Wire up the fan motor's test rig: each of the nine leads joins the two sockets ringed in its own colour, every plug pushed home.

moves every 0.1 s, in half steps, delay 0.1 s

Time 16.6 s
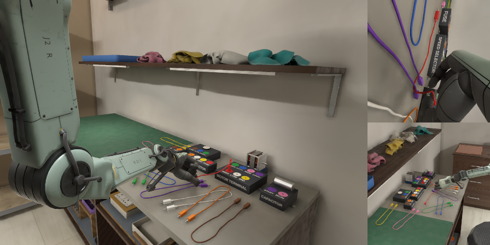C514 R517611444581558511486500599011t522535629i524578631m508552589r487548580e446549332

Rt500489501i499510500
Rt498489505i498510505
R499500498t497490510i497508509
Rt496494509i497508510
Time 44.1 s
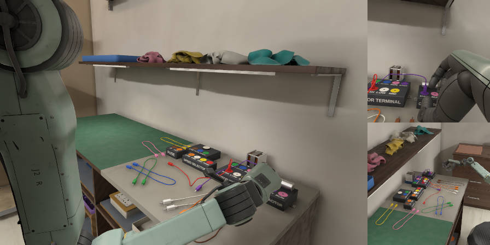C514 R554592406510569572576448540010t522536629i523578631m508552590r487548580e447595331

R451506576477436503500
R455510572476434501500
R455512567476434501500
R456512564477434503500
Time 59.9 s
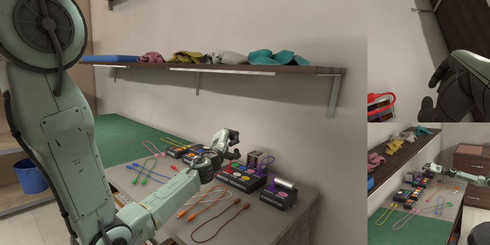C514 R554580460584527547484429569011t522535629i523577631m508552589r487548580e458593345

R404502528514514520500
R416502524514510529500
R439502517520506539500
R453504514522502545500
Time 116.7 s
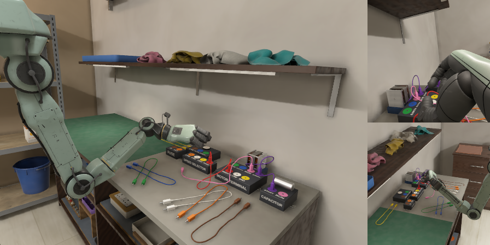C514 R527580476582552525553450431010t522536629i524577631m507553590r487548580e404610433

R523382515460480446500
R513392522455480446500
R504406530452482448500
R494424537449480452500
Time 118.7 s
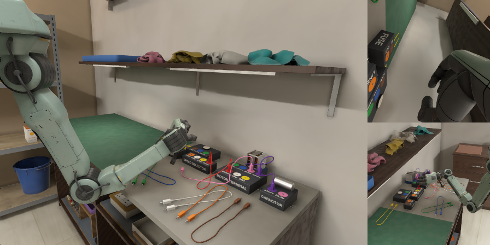C514 R509584498565530570435476572010t522536629i524577631m507553590r487548580e418608422

R469596433455478504500
R472582445464482504500
R479562459474486506500
R489534479
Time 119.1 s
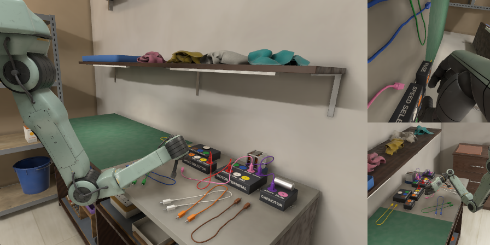C514 R501606484554552566424497564010t522536629i524577631m507553590r487548580e418608420

R496510493495498503500
hold
hold
R508472503500490500500
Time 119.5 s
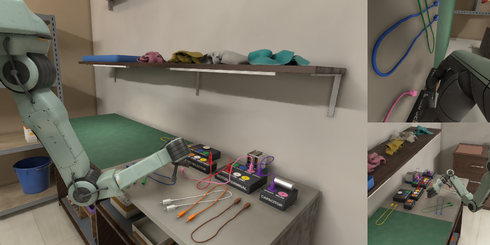C514 R500611481551557564422500562010t522536629i524577631m507553590r487548580e418608419

R515454504500482500500
R518490504498482501500
R513536504498484501500
R506534504500490500500
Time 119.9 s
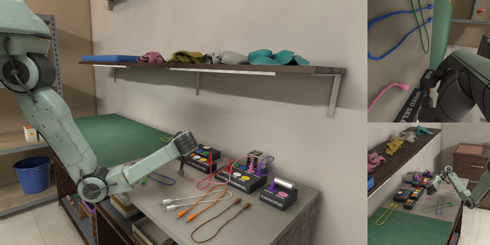C514 R502606482544558569416500554010t522536629i524577631m507553590r487548580e427604420

hold
R499500498
hold
R500504500
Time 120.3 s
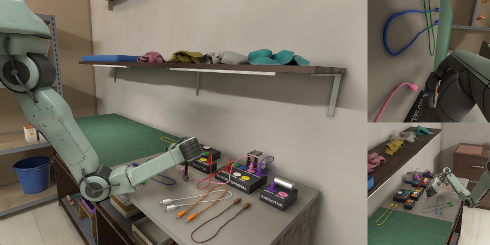C514 R502611482541558571413500550010t522536629i524577631m507553590r487548580e428604421

R500524500501500497500
R499542498501502497500
R499542498502502499500
R500528500t500502500i500498500
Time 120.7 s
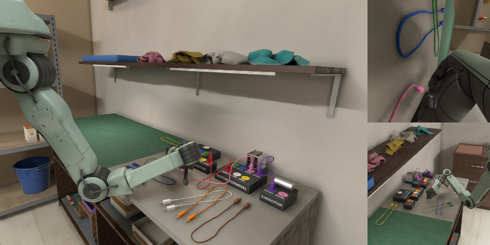C514 R502616482542557571414501550010t522536629i524577631m507553590r487548580e425605420

R500516500t500505500i500495500
Ri500495500
Ri501494500
Ri501494499
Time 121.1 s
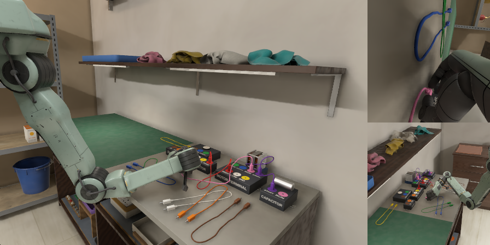C514 R502619482542556571414500550006t522540629i523576631m507552589r487548580e424605420

Ri501494499
Rt500502500i501494499
Rt500503500i501494500
Rt500499499i500499499
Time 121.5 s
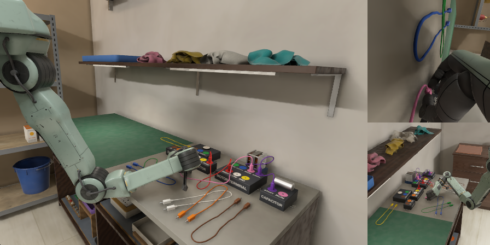C514 R502619482542556571414500550002t522541629i524572631m507552589r487548580e424605420

Rt500502498i501496497m500500499r500500499
Rt501506496i502492495m501500496r500500496
Rt501510496i502489495
Rm500500496r500500496
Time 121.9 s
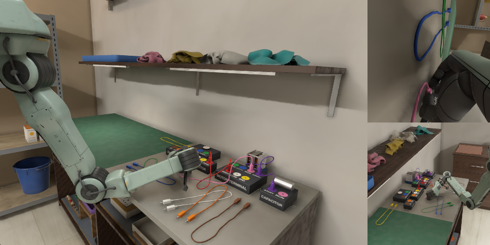C514 R502619482542556571414500550000t523543627i524571630m508553588r487548578e424605420

Rt501507497m500500496r500500497
Rm500500496r500500497
Rt501507497i502490495m500500496r500500497
Rm500500496r500501497
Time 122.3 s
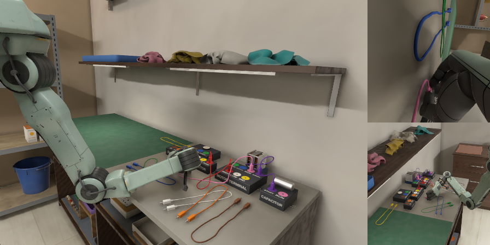C514 R502619482542556571414500550000t523544627i524570630m508553583r487548574e424605420

R502500499499500498500t501509496i502488494m500500496r500501497
R504476496501500484500t501511495i503486493m500500497r500501497
R509448491504500467500m500501497r500501497
R519432484504498449500
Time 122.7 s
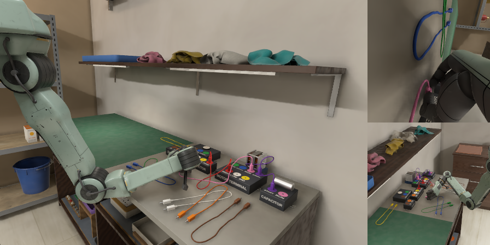C514 R503617482545554571414505550000t523544627i524570631m508553578r487549570e424606420

R530432476502496436500t502512494i502486492r500502499
R542440468499496431500
R549448464496496430500
R553456462492494430500
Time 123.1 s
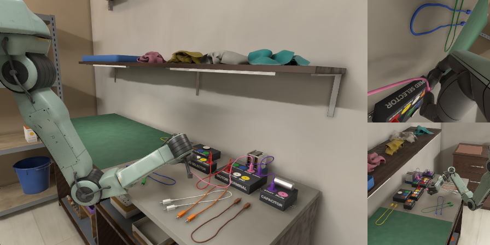C514 R510602477562529573423542549000t523544627i527569631m508554576r487551568e421607418

R555462459488494432500
R557468458485492434500
R560472459480492434500
R560474459476492434500
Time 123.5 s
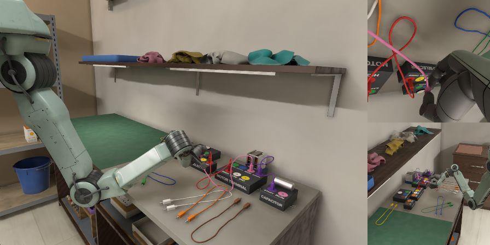C514 R523592468565501576453579539000t523544627i527569631m508554576r487552568e423606415

R560476459474492435500
R560480459471492438500
R562482458466492441500
R562482458462490441500
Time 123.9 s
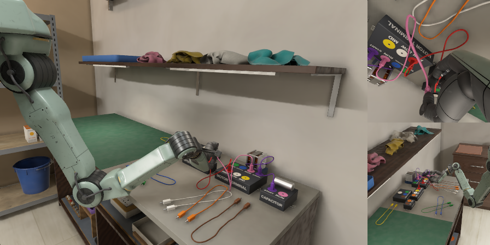C514 R536586459556486582496598519000t523544627i527569631m508554576r487552568e427604413

R562484458461490444500
R562486458458490447500
R562486458454488449500
R562488458453488450500
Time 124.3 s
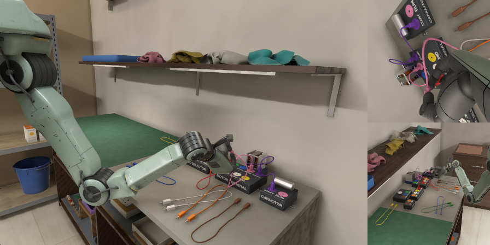C514 R549582450542491590538592491000t523544627i527569631m508554576r487552568e434601411

R562490458452488453500
R563492460449486456500
R566496458445486458500
R568502457443486462500
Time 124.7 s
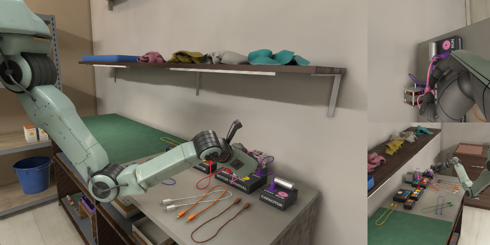C514 R562581440532513594570564468000t523544627i527569631m508554576r487552568e443595408

R570506456442484464500
R573514454440482470500
R573526454441482476500
R564540463447480488500
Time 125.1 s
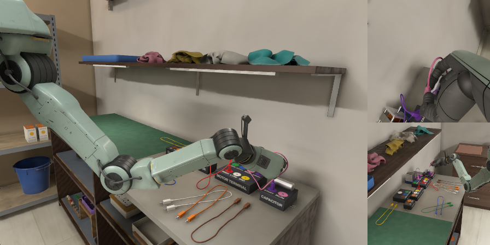C514 R577584430527545585588525459000t523544627i527569631m508554576r487552568e454585405

R551552472456482497500
R543558479462484501500
R530560487473486509500
R515552495484490513500
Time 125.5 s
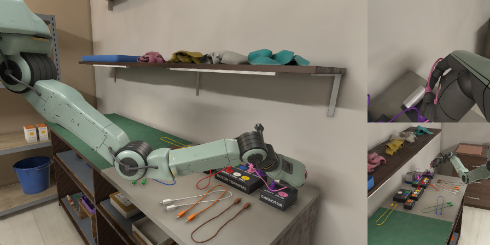C514 R589595422518571569595507468000t523544628i527569631m508554576r487552568e465572403

R504530500493496508500
hold
Rt501511495i500488493r499500499
Rt500506498i499492496m500501499
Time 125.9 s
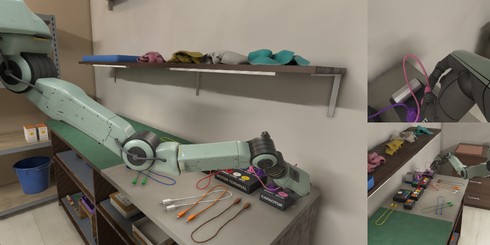C514 R591603421510576564596511473000t523544628i527569631m508554576r487552568e470565402

Rt500505498i499493497
hold
hold
hold
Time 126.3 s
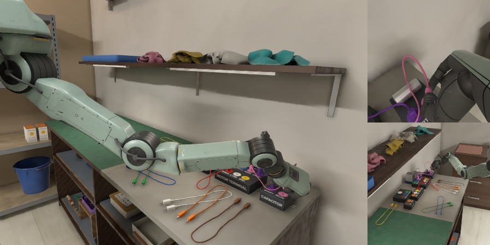C514 R591603421510576564595511472000t522543628i524570631m508555575r486552567e470565402

R499500503493502495500
R498500505487502491500
R496502509486500489500t501507497i502492495
R497502508487500488500t501506498i502493496
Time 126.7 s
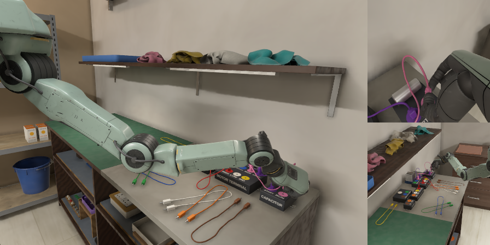C514 R590603421513579560596506471000t522543628i524569631m508555575r486552567e468568404

R498506505492500493500
R501504502
R500506500
R500508500
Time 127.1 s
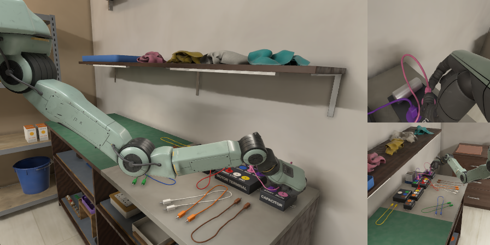C514 R590604422517582555596499471000t522544628i525569631m508555575r486552567e466572406

R500508500
R500508500
hold
Rt500506497i500492496
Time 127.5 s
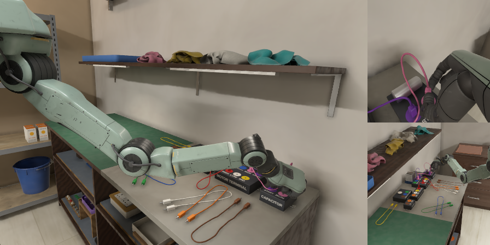C514 R590605422518582555596499471000t522543628i525569631m508555575r486552567e466572406

Ri500493496
Rt500507497i501491496
Rt501509496i502490495
Rt502513494i503487493m500499501r500500501
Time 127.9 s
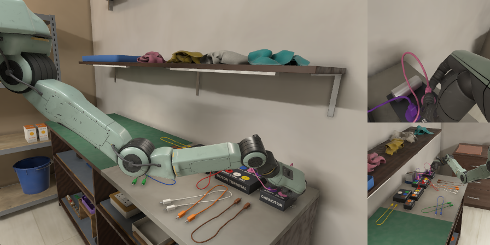C514 R590606422518582555596499471000t522543628i524569631m508555575r486552567e466572406

R498508501t502520489i504481487
R499514503500502500500t504525485i505476483
R499516503i504475483
R497518504t504526484
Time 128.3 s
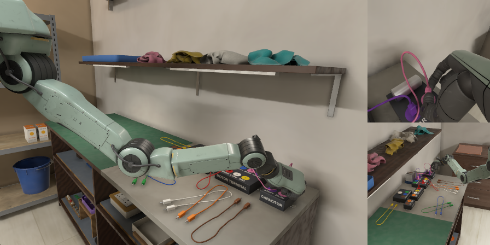C514 R590606422518582555596499470000t522543628i525569631m508554576r486552568e465573406

R497518504i505475482r500500499
R497524504
R497526504
R497528504
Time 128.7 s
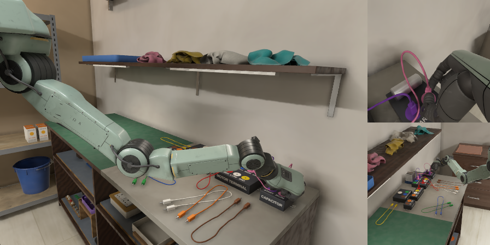C514 R590607422519582555595498470000t522544628i525569631m508554576r486552567e465573406

hold
hold
R496520504
hold
R497518504t502520489i503480487
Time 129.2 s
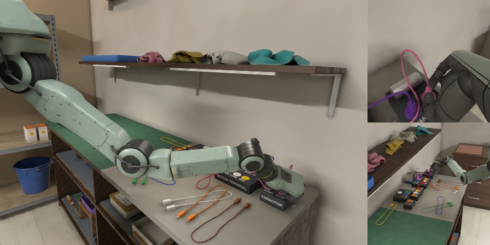C514 R590608422519582555595498470000t522544628i525569631m508554576r486552567e465573406

R499510503t501507497i501492497
R501502502t500499500i499500500
R501500502t499500500i499500500
R498494501499500498500
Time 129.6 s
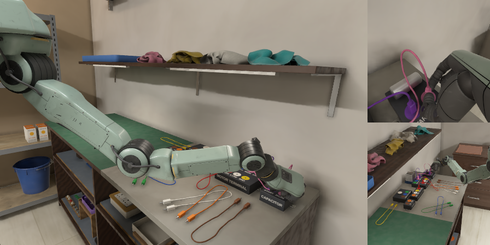C514 R590608422518582555595499470000t522543628i525570631m508554576r486552567e465573406

R496466500498500487500t500501500i501500500
R492434502501502475500t500498500i500502500
R481410507513508467500t501493500i500506499m500500501r500499501
R473404513529512463500i499507499m500499506r500498506
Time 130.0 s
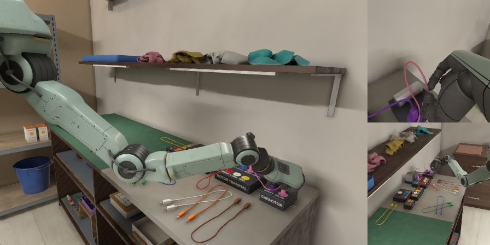C514 R589599423529579555594487469001t522542628i525571631m508554576r486551567e461578407

R468404525543512465500m500498509
R462406539557508467500t500498501i499502500m500498509r501499506
R456414551566504471500i499500500m500500507r501499507
R452428560572502479500
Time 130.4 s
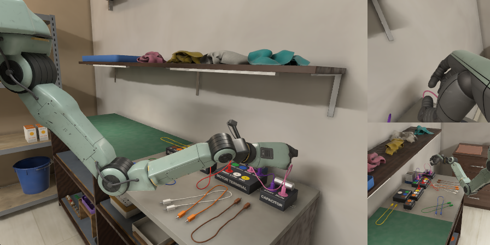C514 R583576430551545573586477454009t522536628i524577631m508551586r486549574e449590408

R452442564575498485500m500501503r500499504
R454456568576494491500r500500502
R455466567577490497500
R456474569576488500500
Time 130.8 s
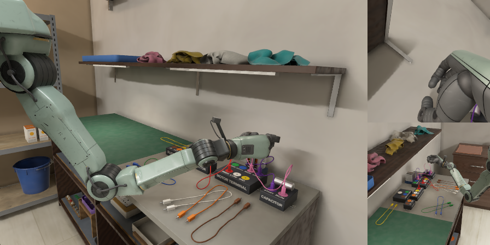C514 R572562445552496586586498448010t522536629i523577631m508552589r487548579e437599414

R456482569574486505500
R457486571573484508500
R458488572572484509500
R455492576571484512500
